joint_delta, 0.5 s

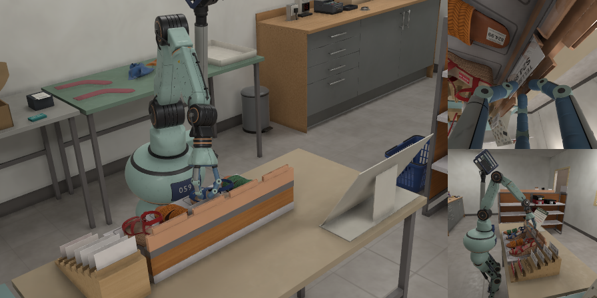R joints 16 10 120 -25 24 8, 443 -184 208, 29 -30 -91, 95 1 30, 20, tips 0 -17 146, 18 10 146, -14 9 146. Torso joints 288. Base. Camera 1659 -1024 1049, -72 55 -42, 63 77 -6

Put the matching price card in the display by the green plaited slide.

R677522430792557075499t500499500i497499500m499500500 B500500500
